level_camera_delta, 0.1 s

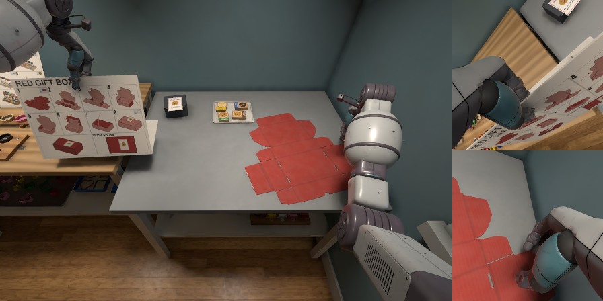R 520 633 672, -9 99 -14, 53 17 83, 44, tips 22 26 153, 30 90 155, 6 91 154. L -511 382 650, -26 83 -50, 8 -49 -87, 0, tips 21 -51 152, 29 -69 154, 6 -70 153. Base. Head 0 48. Camera 746, 0 74 67, 100 0 0

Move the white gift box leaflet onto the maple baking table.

R500498501500500500499t500500500i500500500m500500500 L446497503501499500500t503478491i500516493m500505498 B500500500
